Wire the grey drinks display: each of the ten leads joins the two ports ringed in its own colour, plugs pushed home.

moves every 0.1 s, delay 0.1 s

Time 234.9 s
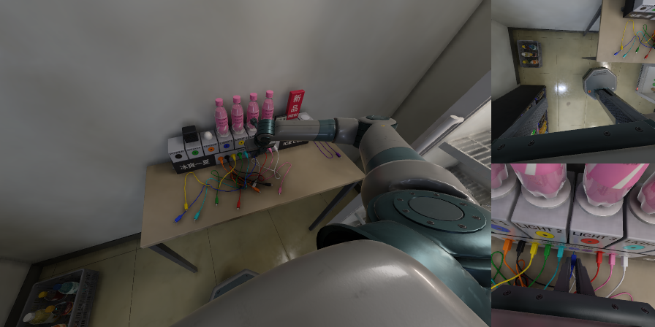C549 R508657399487591538595500531012e599582353 L353546255509599491588497548128e359491177 E473550

hold
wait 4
R500499499
hold
hold
R500499501
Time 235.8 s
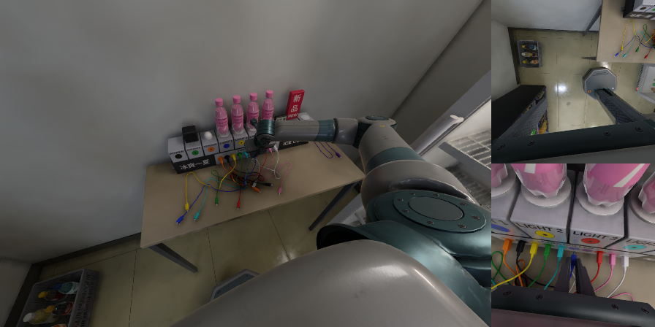C549 R508657399487591539595500531012e599582353 L353546255509599491588497548128e359491177 E473550

R499499502
R499499503
R498499504
R498499507
R497499509
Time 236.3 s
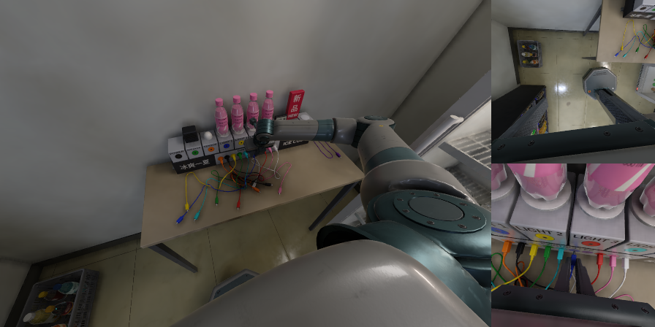C549 R508657400487591538595500531012e598582353 L353546255509599491588497548128e359491177 E473550

R497499511
R496499513
R497499513
R497499512
hold
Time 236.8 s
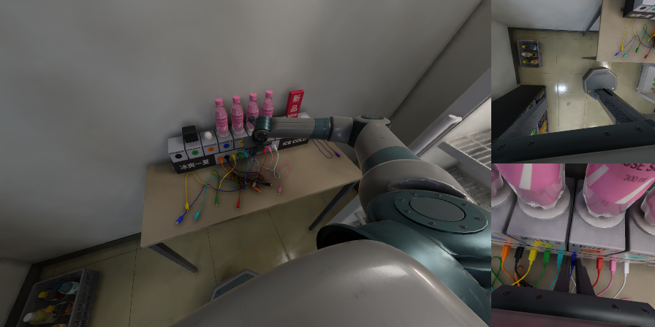C549 R506657403488592537595500531012e595582355 L353546255508599491588497548128e359491178 E473550

hold
hold
R500499504
R501499499
R501499498
hold
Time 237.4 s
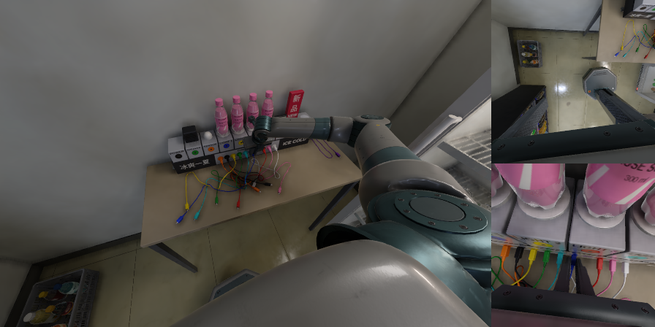C549 R506657403488592537595500531012e595582355 L353546256509599491588497548128e359491179 E473550

hold
hold
hold
hold
R501499499500499500515
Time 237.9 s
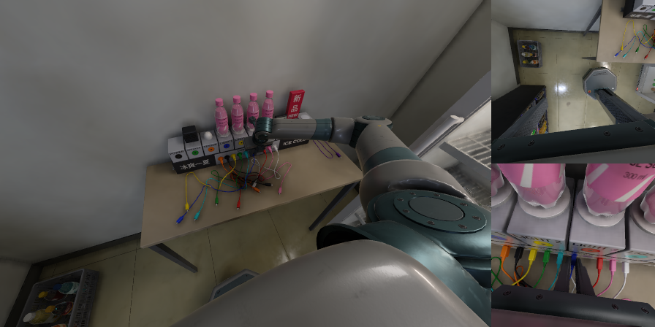C549 R507657402488591538595500531012e596583354 L353546255508599491588497548128e359491177 E473550

hold
hold
R501499499
R502494496
R504486491
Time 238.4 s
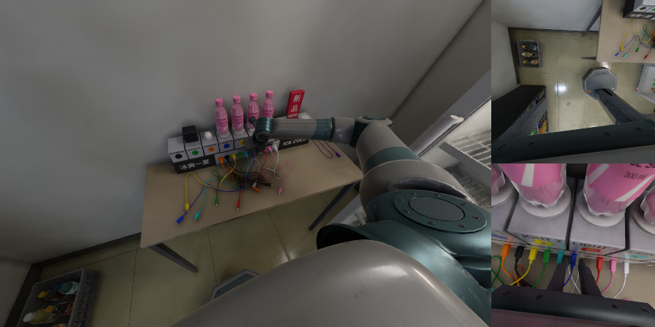C549 R507657402487592538595500532027e597582354 L353546255509599491588497548128e359491177 E473550

R515477487501500501500
R534473487503501501500
R552476491504501502500e549474477
R565483497505501502500
R571490502506500502500
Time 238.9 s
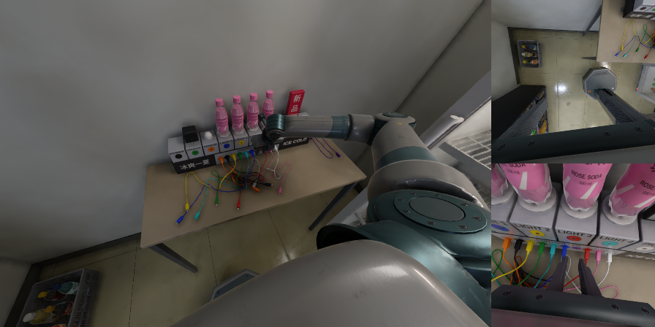C549 R518649398486590541595500531027e607577350 L353546255509599491588497548128e360491177 E473550

R573495505506500502500
R573497507506500502500
R572497508506500502500
R572497508506500501500
R572497508507501501500
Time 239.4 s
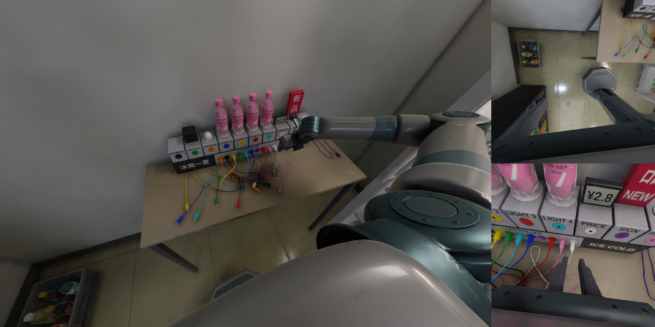C549 R544647401484586548595501531027e629566333 L353546255509599491588497548128e359491178 E473550

R572497508507501502500
R573497508506501502500
R573497508506500502500
R573497508506500502500
R571498512507500502500
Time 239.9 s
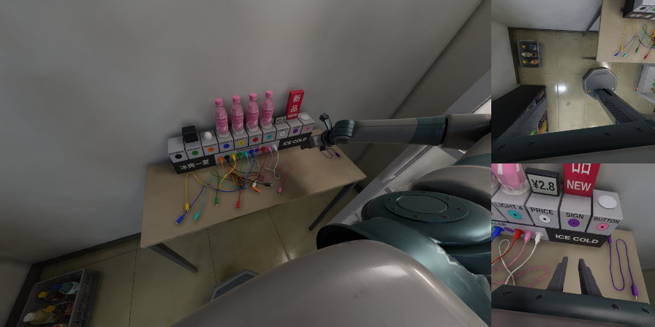C549 R574647405482581556595500530027e643553317 L353546255509599491588497548128e359491178 E473550

R568501520507501502500
R558505532506501501500
R545510546505501501500
R527514558
R510517565
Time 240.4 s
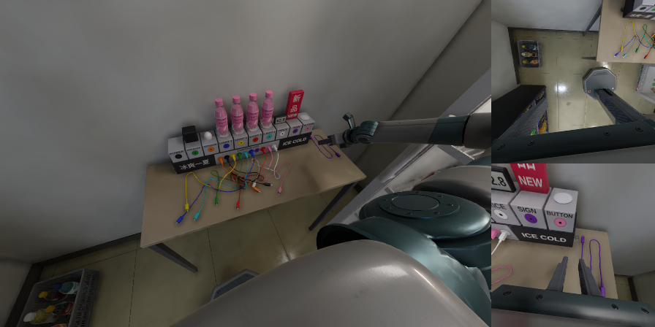C549 R601649418480575563595501530027e645548312 L353546256508599491588497548128e359491178 E473550

R498517563
R492515557501500500500e472537537
R491512545e473529534
R492508533
R494504521
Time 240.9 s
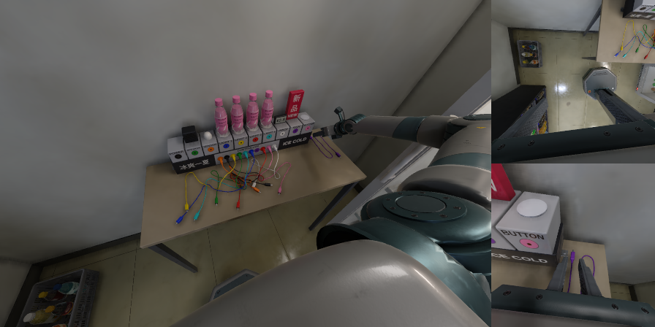C549 R601655440480574564595501530027e636563325 L353546255508599491588497548128e359491177 E473550

R497502511
R498501505
hold
R499499500
hold
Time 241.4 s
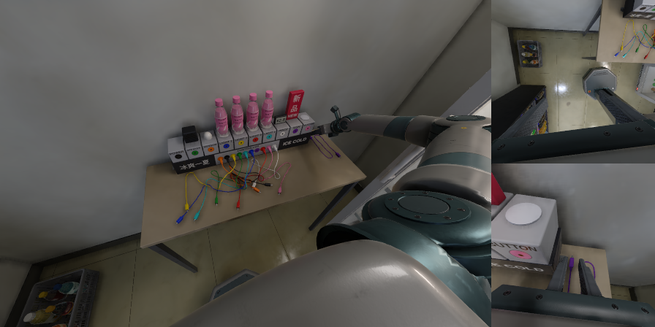C549 R600657446480574564595500530027e632566330 L353546255508599491588497548128e359491177 E473550

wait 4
R499498498
hold
hold
hold
R500503497497500499500
R500509496493499497500
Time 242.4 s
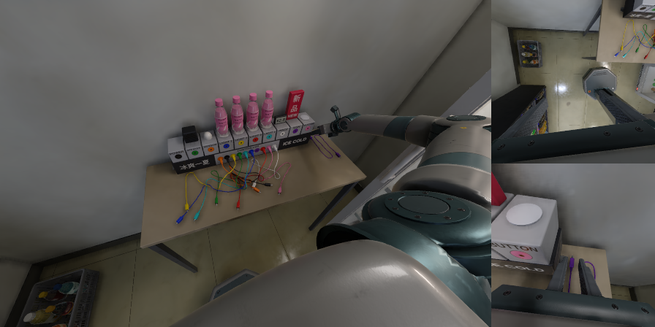C549 R599657446480574564596500530027e632566330 L353546255508599491588497548128e359491178 E473550

R498517497490498497500
R497523500490498497500
R497522503493498498500
R497518505
R498510504
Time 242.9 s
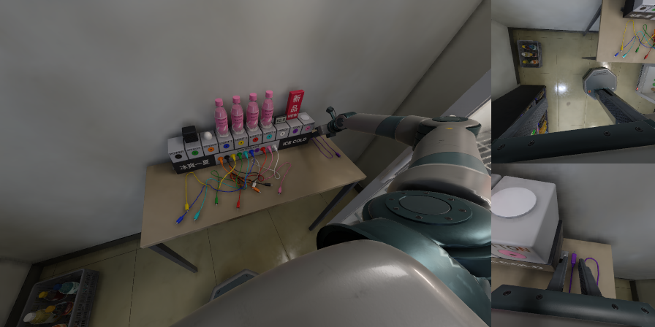C549 R599663445481581555595500531027e627570334 L353546255508599491588497548128e359491178 E473550

R499505502
hold
hold
hold
R500499499500500500473
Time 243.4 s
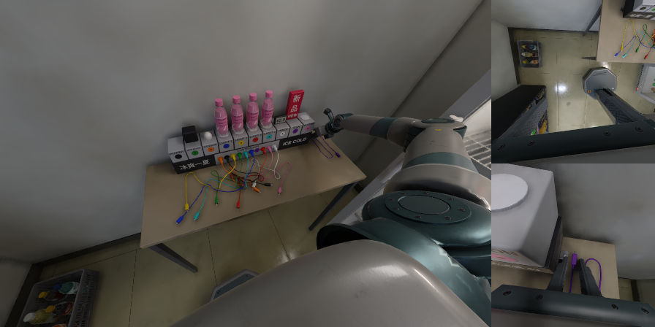C549 R598667447481582554595500532027e625573336 L353546255508599491588497548128e359491177 E473550

hold
hold
hold
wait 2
R503495490
R505490479
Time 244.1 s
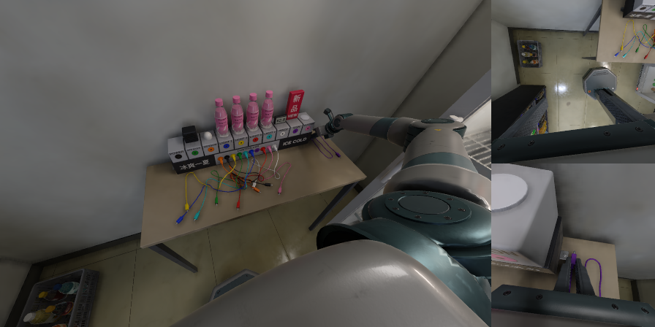C549 R598667447481582554595500532012e625573336 L353546255508599491588497548128e359491177 E473550

R509482463
R511477450500500500500
R512473441
R509472437
R499471437
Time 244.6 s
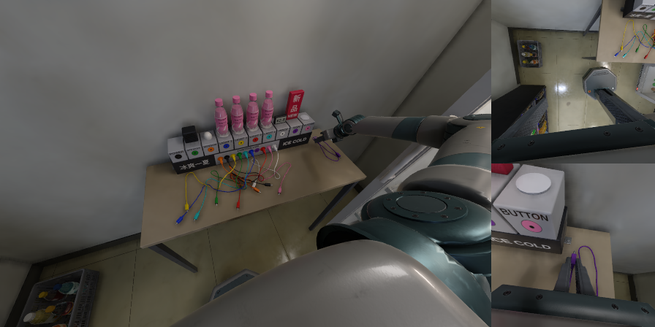C549 R603660430482582554595500531012e636563326 L353546255508599491588497548128e359491177 E473550

R487473439
R469477448
R454482457
R442487470
R435491480
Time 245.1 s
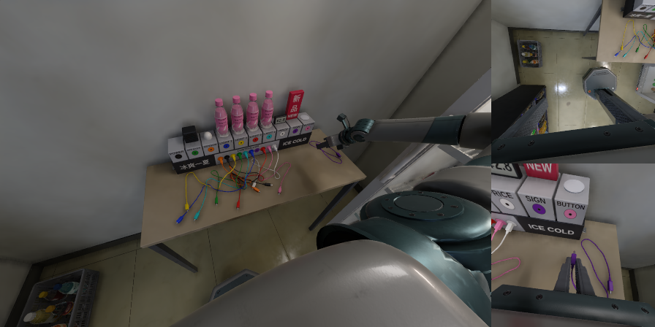C549 R596651410482582554595500532012e645549313 L353546255508599491588497548128e359491178 E473550

R433494487
R431495490
R432495491
R431495491
R432495491e473528534
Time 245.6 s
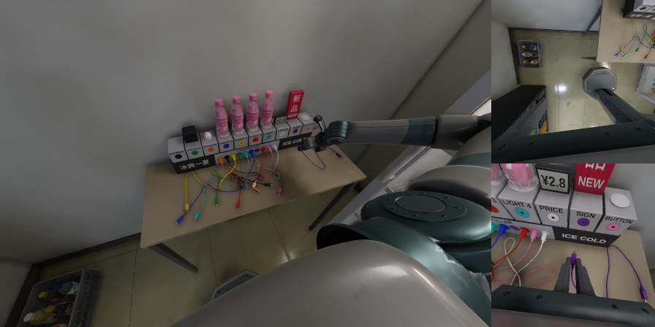C549 R566649404482583554595500532012e641556320 L353546255508599491588497548128e359491178 E473550

R432496490e469528536
R432496491e464528538
R431497491
R431500492
R433505494
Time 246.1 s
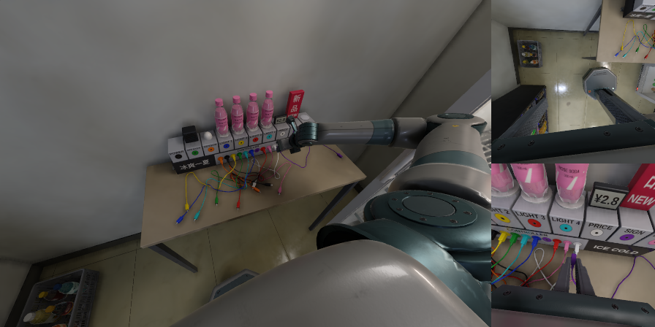C549 R538647400482583554595500532012e629567334 L353546255508599491588497548128e359491178 E473550

R442514499
R454522503
R470524505
R483521504
R493514503
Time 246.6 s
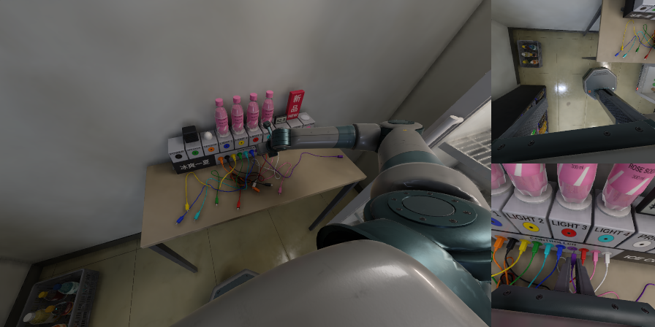C549 R518654400482583554595500532012e612580345 L353546255509599491588497548128e359491177 E473550

R497508501
hold
hold
hold
R501499500500501500500
hold
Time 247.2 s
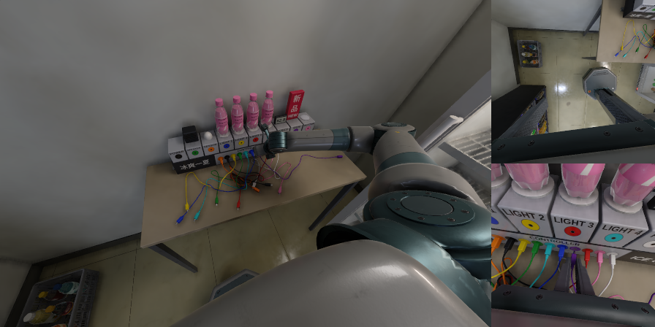C549 R516658401482582554595500532012e609583346 L353546255509599491588497548128e359491177 E473550

R501499500
R500499501e498497503
R500499503
R499499504
R499499506
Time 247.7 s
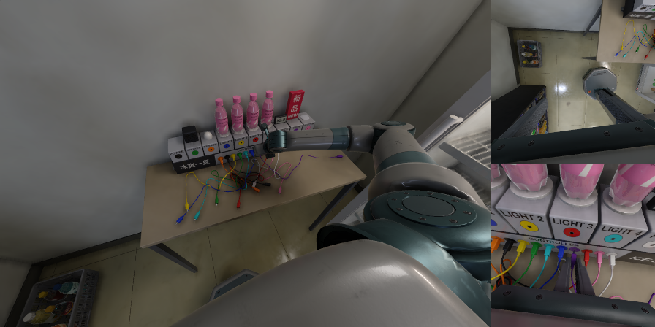C549 R516657402482582554595500531012e609582346 L353546255509599491588497548128e359491177 E473550

R498499508
R498499510
R497499513
R497499514
R497500513
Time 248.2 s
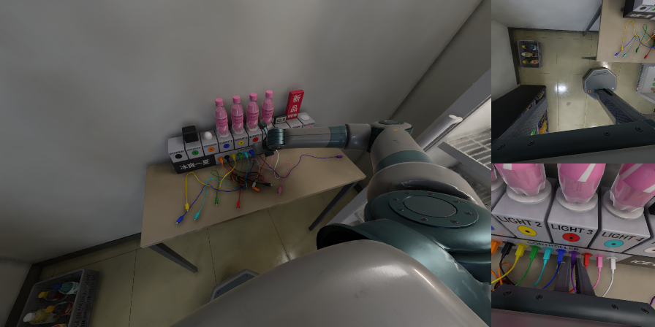C549 R515657405482583553595500531012e607582348 L353546255508599491588497548128e359491178 E473550

hold
hold
hold
R500499504
R501499499
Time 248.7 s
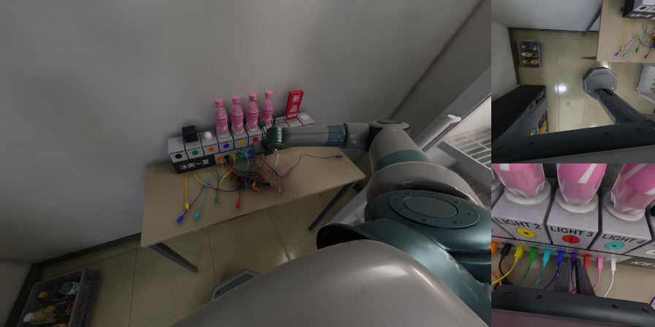C549 R515658406483584552595500531012e606582349 L353546256508599491588497548128e359491179 E473550

R501499498
hold
hold
hold
hold
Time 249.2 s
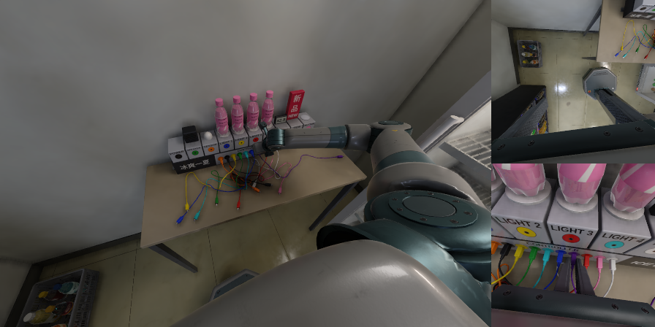C549 R515658404483583553595500531012e607583347 L353546255508599491588497548128e359491178 E473550

hold
R500498499500500500515
hold
hold
hold
R502494496
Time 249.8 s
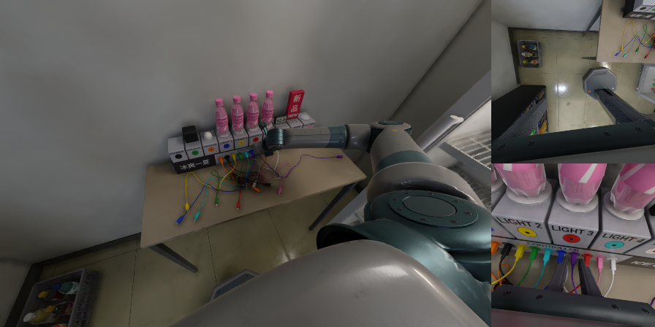C549 R515657404483583553595500531027e607583347 L353546255509599491588497548128e359491177 E473550

R504484490500499500500
R506475481499489500500
R508470471497473499500
R510474466496460497500e539458482
R509481466495454497500e535460482
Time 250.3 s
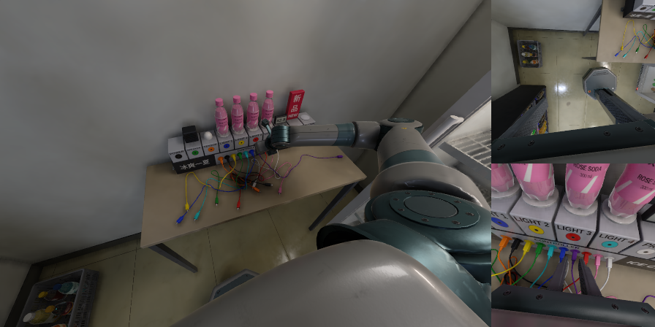C549 R517651399478583550591500541027e613578345 L353546255509599491588497548128e359491177 E473550

R508487470495453497500e526468485
R506492473495454496500e517477490
R506493475496454496500
R505493475497453495500
R507493473498451495500
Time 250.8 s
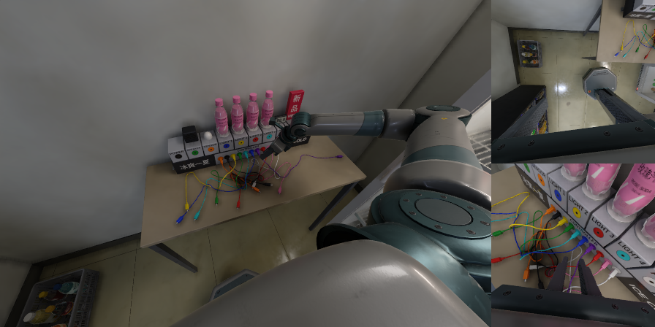C549 R519646388459588526553500585027e623565340 L353546255508599491588497548128e359491178 E473550

R506493471499449494500
R506493470500446494500
R506493470501444494500
R506494471502442494500e480499518
R506494473502442495500
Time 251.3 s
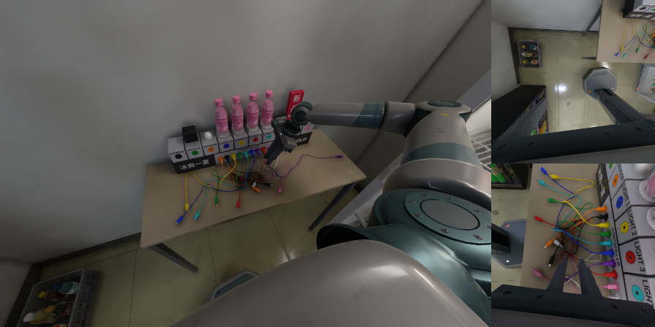C549 R522644378460592494485500599027e621563342 L353546255508599491588497548128e359491178 E473550

R505495476503442496500
R504496480503442497500
R503497483502442498500
R503498486501442499500e467503522
R502498488501443499500e465501522
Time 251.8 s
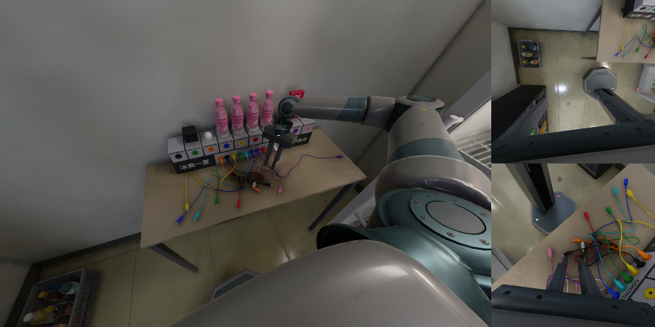C549 R524642367483594471413500549027e611564350 L353546255508599491588497548128e359491177 E473550

R501499490501443500500e467499520
R501499490500443500500e467498519
R501499490500442500500e467496518
R501500491500442500500e468498516
R501503491500442500500e470499514
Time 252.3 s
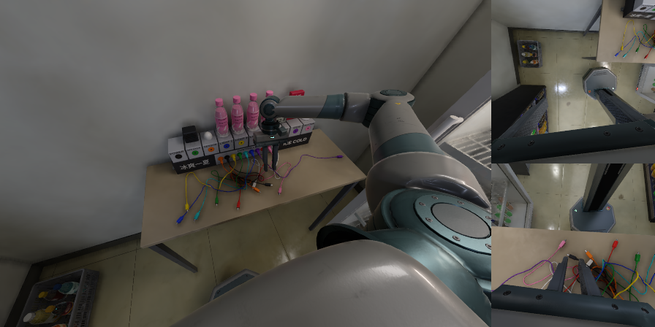C549 R525642363510595469405500470027e598564357 L353546255508599491588497548128e359491177 E473550

R500509492500443500500
R500517493500447500500
R500528494500455500500
R501534496500466500500
R501532497500478500500
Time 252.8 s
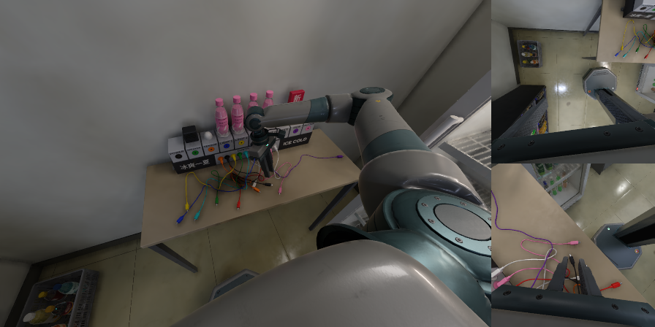C549 R525645360528595483448500414027e589565362 L353546255509599491588497548128e360491177 E473550

R501524498500488500500
R500514499
R501507499500498500500
hold
hold
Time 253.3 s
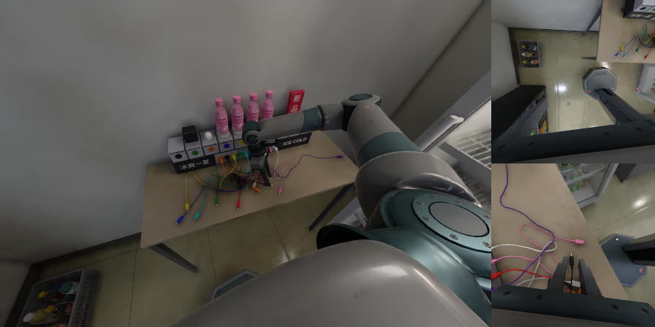C549 R525656359532594491472500404027e585570362 L353546255509599491588497548128e359491177 E473550

hold
hold
hold
R501500500
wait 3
R501506501501498503500
R501513502502496505500
R501521502502495506500
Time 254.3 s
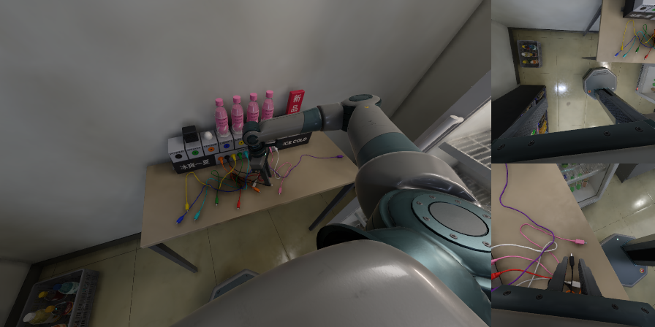C549 R525657360531594491473500404027e586570362 L353546255509599491588497548128e359491177 E473550

R501524502502496505500
R501523501
R500518500500499502500
R500511500
R500506499
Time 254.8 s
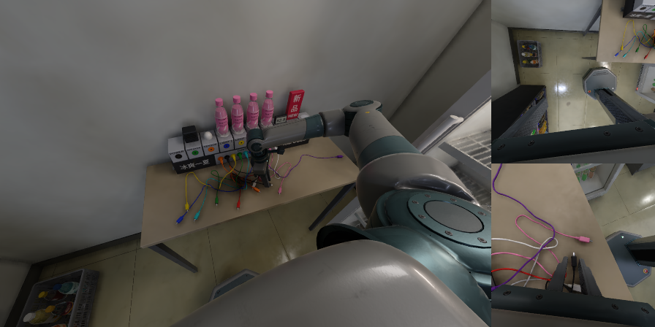C549 R525666361526596494478500403027e588574360 L353546255509599491588497548128e359491177 E473550

hold
R501500499
hold
R501499499501500500473
hold
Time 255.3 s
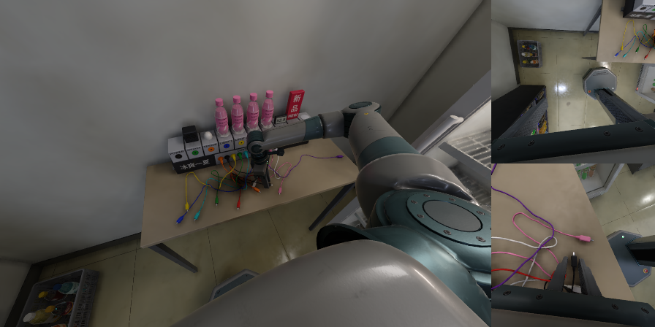C549 R525668360525597494478500402027e588575360 L353546255509599491588497548128e359491177 E473550

hold
hold
hold
hold
R499487499499502499500
R496473499499506498500e493486506
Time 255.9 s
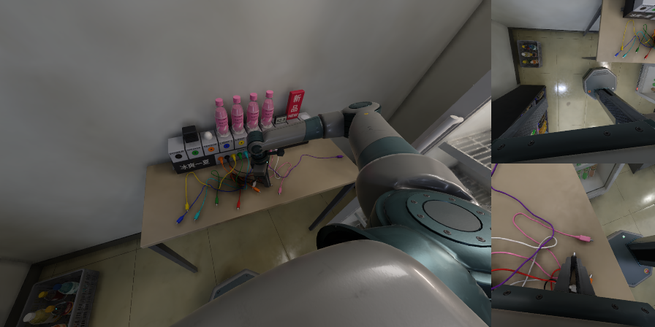C549 R525667360525597495478500403012e588575360 L353546255509599491588497548128e359491177 E473550

R488453497498516496500
R480442495498527495500
R470444493498539496500
R463453493498549497500
R458465493498555498500
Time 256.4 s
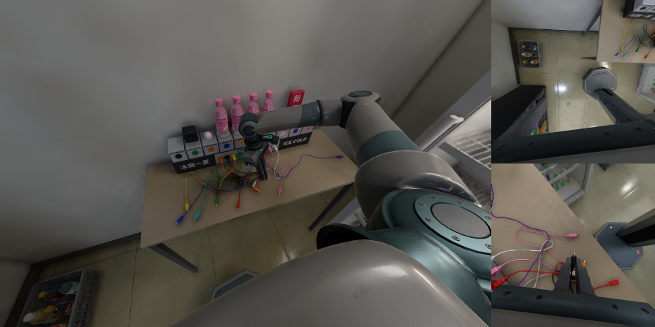C549 R519651359527595486453500412012e584568363 L353546255508599491588497548128e359491177 E473550

R456473493499557499500e486495505
R455478493500558500500e492496503
R455479492500558501500e495495502
R456480492500558501500
R456480493500559501500
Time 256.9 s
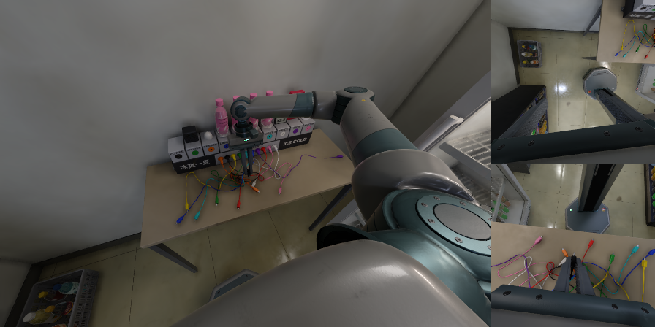C549 R499638356507595469402500480012e579566365 L353546255509599491588497548128e360491177 E473550

R455481494500559501500
R455483495499559501500
R454485496499558501500e493498502
R453489498499558500500e488496504
R452492500500558500500
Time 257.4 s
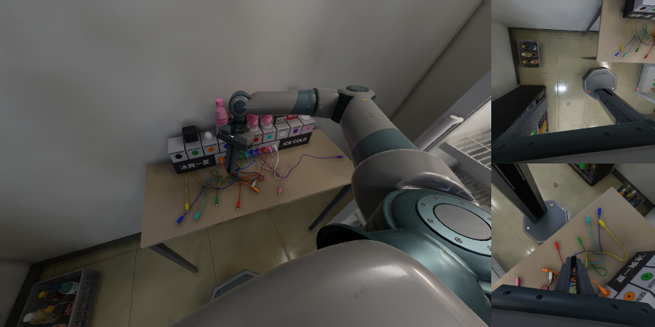C549 R482632354483595473415500552012e578565365 L353546255509599491588497548128e359491177 E473550

R452496501500557500500
R451499502500556501500
R451500504500556501500e460520504
R450502505500557501500
R450502505500558501500
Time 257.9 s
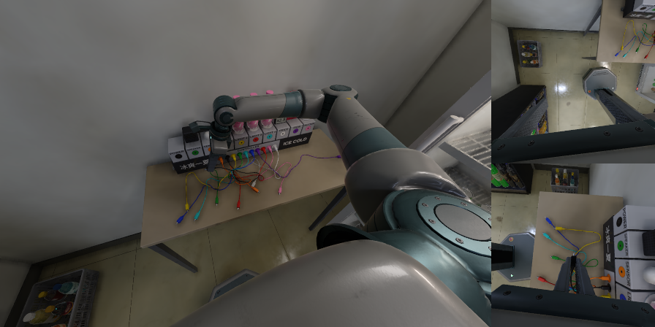C549 R460631355469595496487500599012e568566367 L353546255509599491588497548128e360491177 E473550

R449502506500559501500
R448502506501559501500
R448503508501559501500
R448505512501558501500
R453509521501553501500
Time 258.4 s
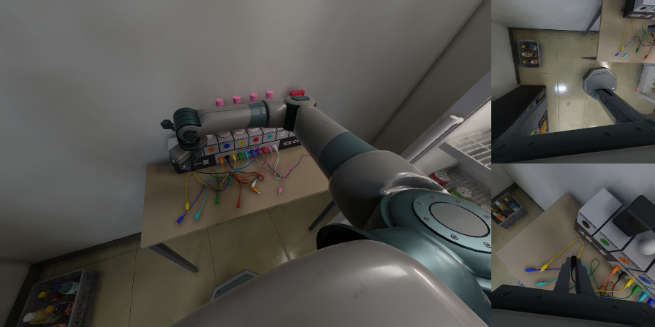C549 R440632357474595518557500582012e540573367 L353546255508599491588497548128e360491177 E473550

R459513531501546501500e436509482
R471513534501533501500e455505486
R483511530500521501500e472501491
R493507522500511501500e486502495
R498504513
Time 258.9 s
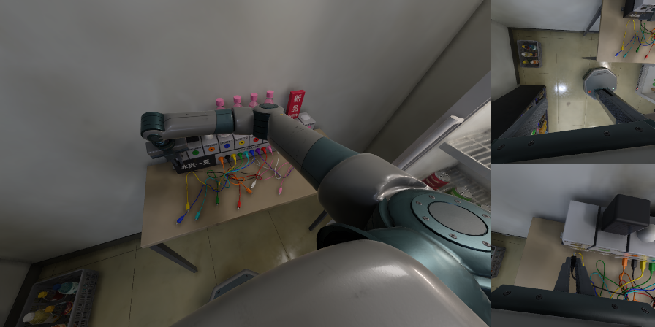C549 R424637369489595530594500534012e517577360 L354546255509599491588497548128e360491177 E473550

R500501506
hold
hold
hold
hold
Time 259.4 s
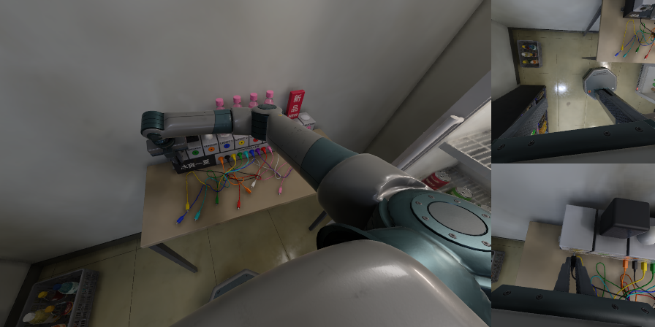C549 R423638372490595531595500531012e515577360 L354546255509599491588497548128e360491177 E473550

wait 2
R501499501
R500499502
R500499504
R499499505
R499499507
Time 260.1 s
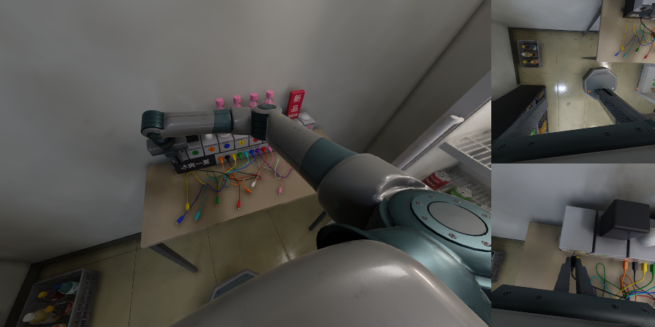C549 R423638373490595531595500532012e515577360 L354546255509599491588497548128e360491177 E473550

R499499509
R498499512
R497499514
R497500515
R497500513
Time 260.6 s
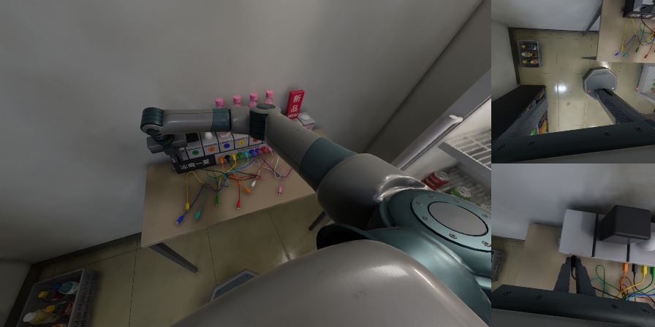C549 R422638376490595529595500532012e514576360 L353546255508599491588497548128e360491178 E473550

hold
hold
hold
R498499511
hold
